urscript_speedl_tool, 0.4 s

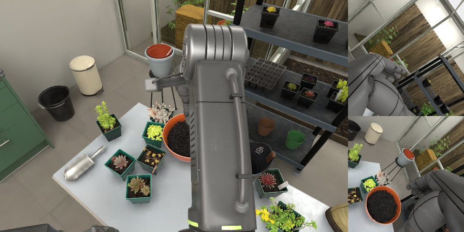R 18 329 337, 0 100 0, -15 0 99, 81, tips 13 -10 103, 18 89 104, 3 90 105, -11 90 102, -24 88 86. L -514 378 490, 99 -8 12, 11 -12 -99, 81, tips 13 10 103, 18 -89 104, 3 -89 105, -11 -90 102, -24 -88 86. Camera 1672, -1 74 67, 100 1 0

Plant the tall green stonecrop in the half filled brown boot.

speedl(in_tool([-0.023, 0.013, 0.014, -0.04, 0.05, 0.02]), a=5) # right
rq_move(0) # right
set_thumb([0.000, 0.000, 0.000]) # right
set_index([0.000, 0.000, 0.000]) # right
set_middle([0.000, 0.000, 0.000]) # right
set_ring([0.000, 0.000, 0.000]) # right
set_little([0.000, 0.000, 0.000]) # right
speedl(in_tool([-0.001, 0.001, 0.000, 0.00, 0.00, 0.00]), a=5) # left
rq_move(0) # left
set_thumb([0.000, 0.000, 0.000]) # left
set_index([0.000, 0.000, 0.000]) # left
set_middle([0.000, 0.000, 0.000]) # left
set_ring([0.000, 0.000, 0.000]) # left
set_little([0.000, 0.000, 0.000]) # left
